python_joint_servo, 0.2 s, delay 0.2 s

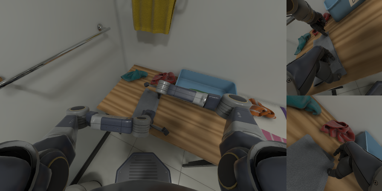R joints 30 68 -97 85 30 -75 85, 574 -129 31, 2 0 -100, 95 -32 2, 31, tips 15 15 124, 15 78 126, 7 43 74, -10 40 66, -22 39 60. L joints 18 52 -103 113 13 -86 78, 351 -45 32, 1 -1 -100, -94 34 -2, 31, tips 15 -15 124, 15 -79 126, 6 -44 74, -10 -40 66, -21 -39 60. Torso joints 503. Base. Head 0 52. Camera 109 0 617, 61 0 -79, 0 -100 0
right.servo_j([0.526, 1.191, -1.693, 1.480, 0.527, -1.307, 1.477])
right.gripper.move(0.031)
right.move_thumb(0.015, 0.015, 0.124)
right.move_index(0.015, 0.078, 0.126)
right.move_middle(0.007, 0.043, 0.074)
right.move_ring(-0.010, 0.040, 0.066)
right.move_little(-0.022, 0.039, 0.060)
left.servo_j([0.314, 0.906, -1.804, 1.976, 0.225, -1.506, 1.364])
left.gripper.move(0.031)
left.move_thumb(0.015, -0.015, 0.124)
left.move_index(0.015, -0.079, 0.126)
left.move_middle(0.006, -0.044, 0.074)
left.move_ring(-0.010, -0.040, 0.066)
left.move_little(-0.021, -0.039, 0.060)
torso.move(0.503)
base.move(0.000, 0.000, 0.000)
head.move(0.000, 0.908)

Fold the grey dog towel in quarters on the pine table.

right.servo_j([0.634, 1.283, -1.688, 1.606, 0.604, -1.236, 1.319])
right.gripper.move(0.033)
right.move_thumb(0.015, 0.013, 0.124)
right.move_index(0.015, 0.080, 0.126)
right.move_little(-0.021, 0.039, 0.059)
left.servo_j([0.317, 0.946, -1.735, 2.045, 0.292, -1.575, 1.332])
left.gripper.move(0.033)
left.move_thumb(0.015, -0.013, 0.124)
left.move_index(0.015, -0.080, 0.126)
torso.move(0.504)
